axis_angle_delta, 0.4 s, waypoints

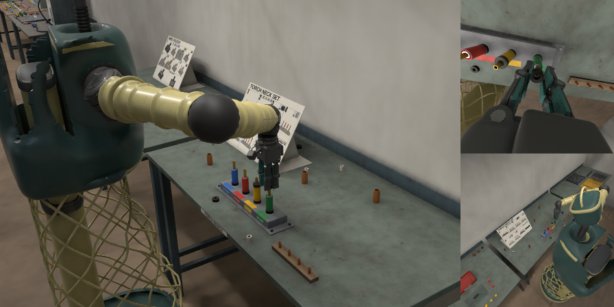R 517 -382 153, 0 0 -100, 0 -100 0, 24. Base. Camera -130 -1696 957, 33 84 -43, 92 -39 -5

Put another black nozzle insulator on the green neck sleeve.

position: 0.0 0.0 -1.1; rotation: 0.54 0.82 -0.18 0.1; gripper: 1.5
base: 0.0 0.0 0.0
